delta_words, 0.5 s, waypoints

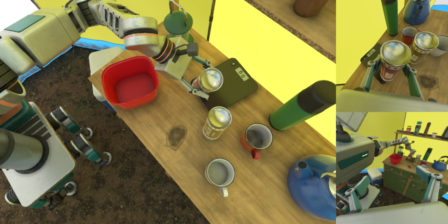R -555 358 -265, 41 29 86, 90 -29 -33, 144. L 87 576 291, 68 72 -14, -45 25 -86, 66. Camera 741, -7 94 32, 100 7 0

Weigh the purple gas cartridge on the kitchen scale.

R right 0 open 1 L right 50 down 6 away 25 tipnear 18 ccw 14 tipright 8 close 9
